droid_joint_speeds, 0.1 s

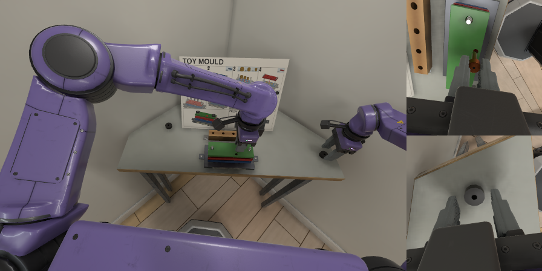R joints 127 73 35 96 74 84 -90, 476 -458 858, 0 0 -100, -99 14 0, 47. L joints 122 -1 65 92 -33 -80 15, 410 -87 954, 0 0 -100, -100 -6 0, 17. Torso joints 719. Base. Camera 120 8 1423, 56 6 -83, 11 -99 0

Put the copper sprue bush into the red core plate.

[0.01, 0.01, 0.00, 0.02, -0.01, 0.01, 0.01, 0.50, 0.01, 0.01, 0.00, 0.02, 0.00, 0.01, 0.00, 1.00, 0.000, 0.000, 0.000, 0.00]
